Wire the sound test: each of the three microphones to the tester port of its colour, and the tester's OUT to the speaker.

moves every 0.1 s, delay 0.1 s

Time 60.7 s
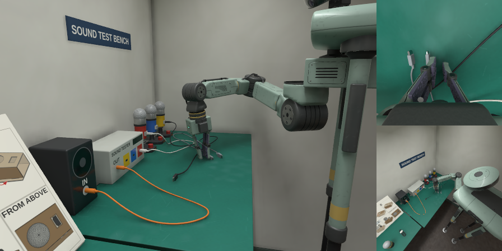C512 R514579486515599506409517461015e572517541

R508499504505498489500e485487493
R508499504505498489500e484492493
R508499503505498488500e481494492
R508500503505498489500e485486491
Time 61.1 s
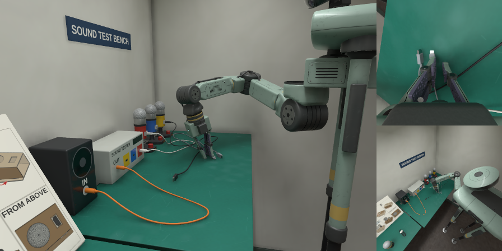C512 R517578487530595514414533461015e567513539

R509500504503498494500e496482493
R510501504500498499500e509486499
R508501504497499507500e524495506
R506502503494500513500e538503512
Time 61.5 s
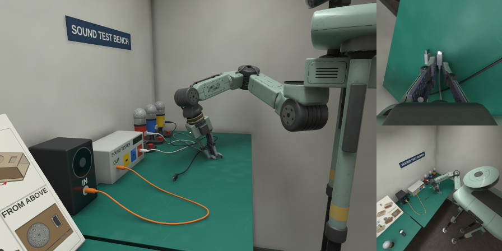C512 R520578488535592517417539459015e565507536

R505502503492500516500
R504502502492500516500
R503503502492500516500
R503503502493500515500
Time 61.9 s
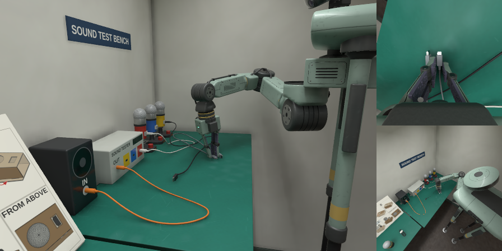C512 R522579490509600504411510456015e588513543

R502502501496500509500
hold
hold
R499501500500500499486
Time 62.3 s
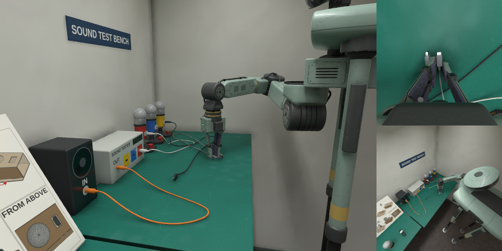C512 R523579490500600501410501456014e595516544

hold
R498500499
R498499500
R499491501
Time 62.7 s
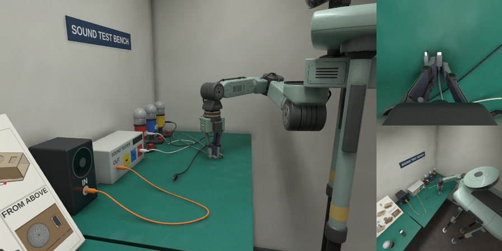C512 R522579490501600501410501456012e594516544

R499482503500502500500e504489498
R495479509500512500500e505485497
R489479515500522500500e503486497
R485481518500528500500e500485496
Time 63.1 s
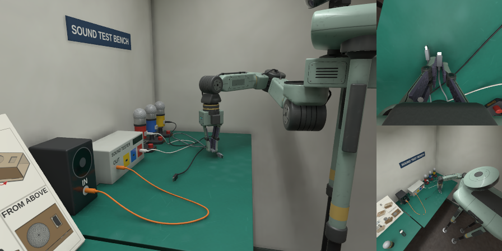C512 R520571494501600500404501472011e595511542

R483484520500531501500e499484495
R483486520500531501500e498485495
R483487521500532501500e496489496
R483489520500531501500e493503501
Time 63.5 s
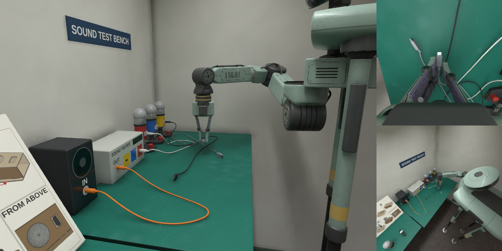C512 R512564502500600500402500520011e594505540

R482491521500531500500e490503501
R481492523500531500500
R479492525501532501500
R478494526501531501500
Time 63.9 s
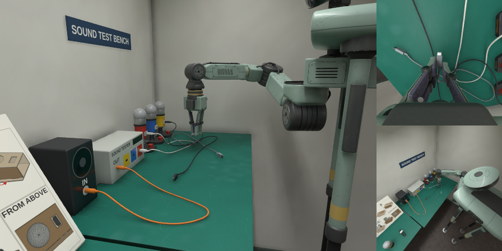C512 R504560512500600499423500563011e590504540

R477496528500531501500e485505501
R477496527500531501500e485509502
R477498527501531501500e485502499
R478498526501531500500e484495496
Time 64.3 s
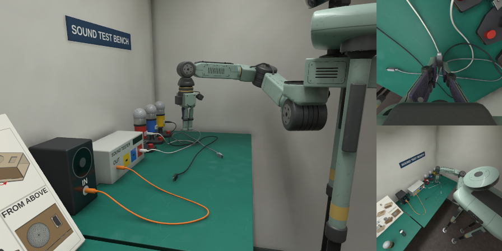C512 R493559525499600499461500592011e583505540

R478498526500532501500e483493495
R478499525500532501500
R477500524501530501500
R476502521501524501500
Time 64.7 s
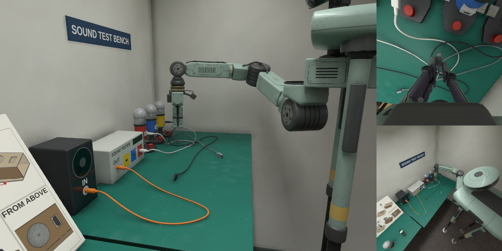C512 R484558536499600500508500600011e574504538

R475504517501518501500
R475507512501510501500e476503494
R476509509
R485506505
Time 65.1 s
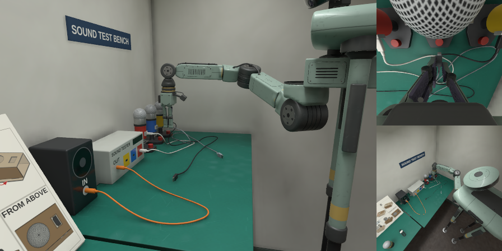C512 R473561542498600501525500597011e564506535

R495502501500499500500
hold
hold
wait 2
R495500501500498500500
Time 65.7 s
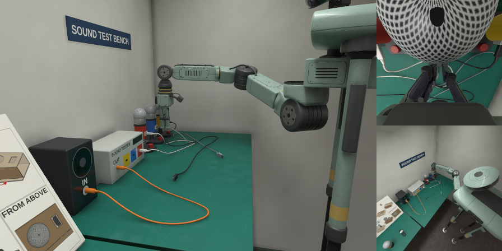C512 R471561542498600501525500597011e562507535

R491500502501497500500
R491501502501497500500
R493500502
R495500502500500500500
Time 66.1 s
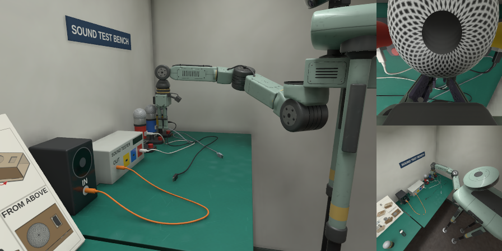C512 R468561543498600501521499598011e559508534

R493500502
R490500502
R487500503
R487500503
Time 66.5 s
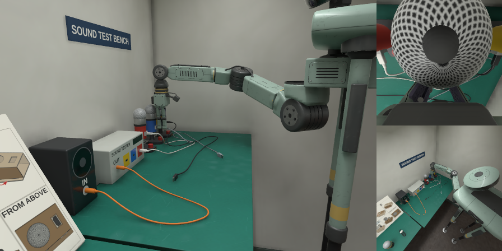C512 R467561543501600500521500598011e555509532

R492500502
R497500501
R501500500
R502500499e508495502
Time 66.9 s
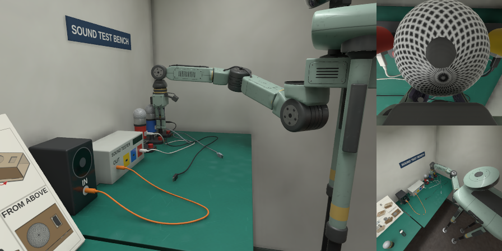C512 R466561543500600501521499598011e555509533

hold
hold
hold
R501499499500500500513
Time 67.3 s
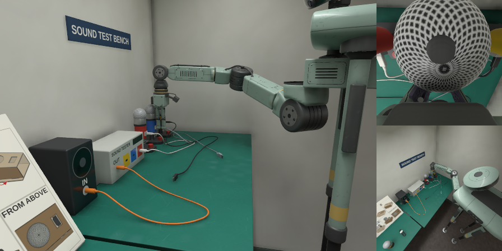C512 R466562543498600501521499598011e557508533

R501498499
hold
R501498500
R502495500
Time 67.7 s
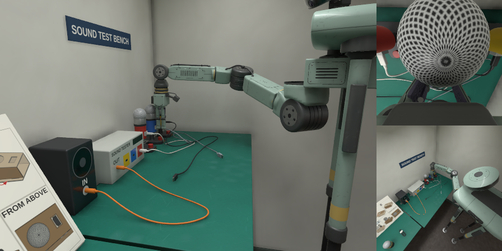C512 R467561543498600501521499598024e558507533

R505490499500499500500
R514482497501495500500
R523478492502489501500
R527481478503481502500
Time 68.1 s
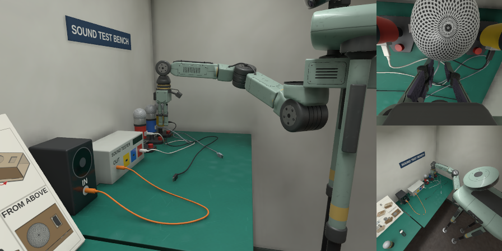C512 R471555542498600503516498599024e561505534

R526489462503476502500e529498509
R520498448504475501500e519503507
R513506442504477501500e508504504
R510510438503477501500e501501501
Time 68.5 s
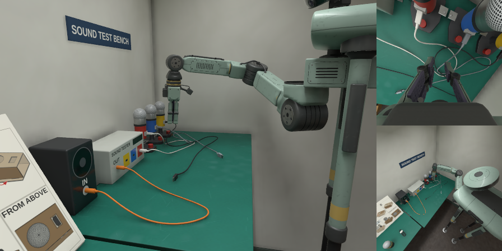C512 R481552524493599507482492598025e573503537

R509511438503477501500e496500499
R509510437503476501500e490500497
R509510439503477501500e486501496
R508511439503477502500e482500495
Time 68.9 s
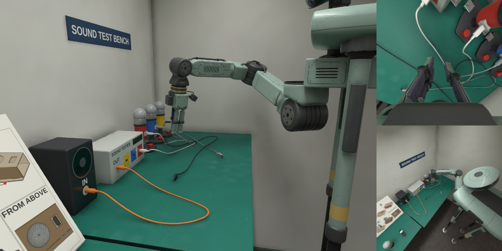C512 R486556494487599510446484583024e570503536

R508511437503476502500e473510495
R509511439502477501500e467518494
R508513441503478501500
R508515444503479502500
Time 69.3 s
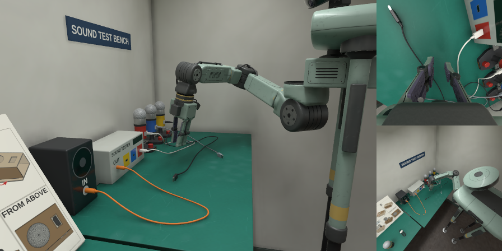C512 R490562467481598510421479558024e557507532

R508517447503479502500
R507519451503479501500e467502481
R506520455502481501500e469502480
R504512473501489501500
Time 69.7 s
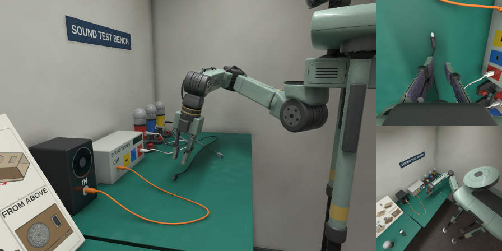C512 R493570445476597508408474530024e542508524

R502504492
hold
hold
R507508493500500500493
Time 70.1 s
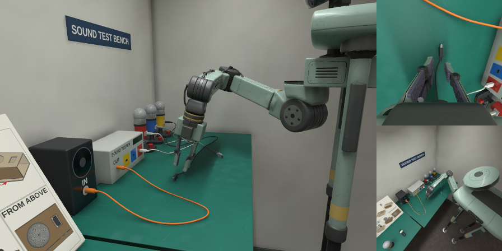C512 R494571443475597507407474527025e541508523

R513517487
R507518491
R499513498
R494507502501501504500
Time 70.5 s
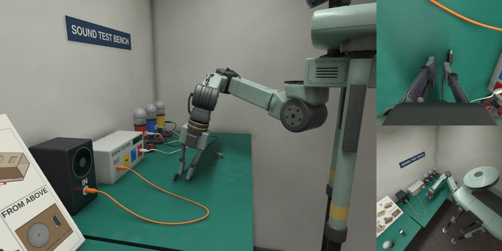C512 R497578439475596508407474527018e537510521

R491501503502503508500
R490500503503506509500
R490499503503509509500e495489490
R489500503502510507500e494490490
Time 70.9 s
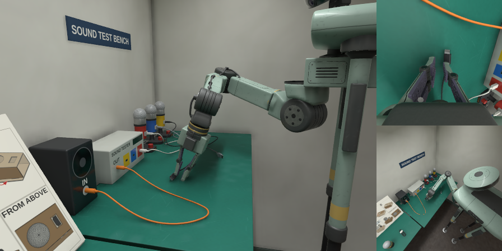C512 R493578440464592514414461533018e536507519

R489500503502509504500
R488500503501507502500
R488501504500505499500
R491501504496503493500
